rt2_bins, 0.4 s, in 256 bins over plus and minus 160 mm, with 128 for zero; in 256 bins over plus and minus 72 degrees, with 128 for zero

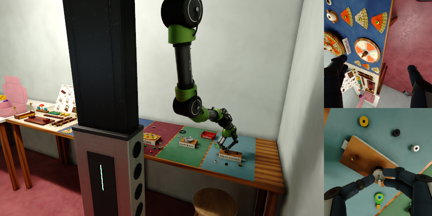R 473 -420 854, 0 0 -100, -60 80 0, 15, tips 0 -15 129, 12 17 130, -12 17 131. L 281 427 1048, 33 34 -88, -94 6 -33, 126, tips 0 75 145, 12 -74 147, -12 -74 147. Base. Camera -689 -454 1441, 89 36 -29, 38 -93 0

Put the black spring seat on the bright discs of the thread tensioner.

0 128 128 128 128 128 128 197 128 126 128 128 129 128 128 129 128 128 128 128 128 128 128 0 128 128 128 128 128 128 128 128 128 128 128 128
